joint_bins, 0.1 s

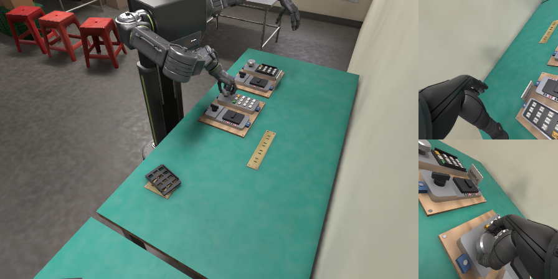R joints 89 7 -117 129 33 -74 101, 314 84 56, 2 -1 -100, 80 60 1, 35, tips 12 16 104, 20 63 105, 5 64 105, -9 36 47, -18 36 43. L joints -64 64 91 126 89 -80 10, 327 465 264, 0 0 -100, -100 0 0, 81, tips 13 10 103, 18 -89 104, 3 -90 105, -11 -90 102, -24 -88 86. Torso joints 696. Base. Camera 985 -664 763, -50 48 -72, 69 73 0

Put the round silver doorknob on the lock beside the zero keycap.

128 128 128 127 128 128 128 62 128 128 128 128 128 128 128 128 128 128 128 128 128 128 128 128 128 128 128 128 128 128 255 128 128 128 128 128 128 128 128 128 128 128 128 128 128 128 128 128 128 128
